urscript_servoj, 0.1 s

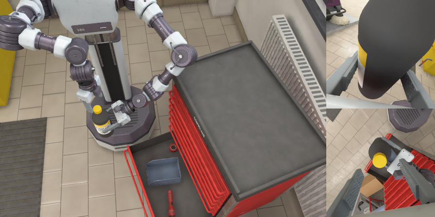R joints 117 6 -110 96 -70 25 118, 490 -11 1118, 0 0 -100, -88 47 0, 75. L joints 70 36 -123 98 17 6 -116, 494 -20 926, 24 -89 -38, -97 -26 0, 74. Torso joints 818. Camera 1189 203 2186, -51 6 -86, 14 99 -1
servoj([2.0470, 0.1118, -1.9256, 1.6817, -1.2225, 0.4367, 2.0528]) # right
rq_move(71) # right
servoj([1.2231, 0.6299, -2.1537, 1.7084, 0.2943, 0.1098, -2.0319]) # left
rq_move(74) # left
set_torso([0.818])

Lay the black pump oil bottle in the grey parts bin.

servoj([2.1081, 0.1738, -1.9522, 1.7440, -1.1586, 0.4522, 2.0227]) # right
servoj([1.3080, 0.6286, -2.1906, 1.7398, 0.1691, 0.0440, -1.9822]) # left
rq_move(97) # left
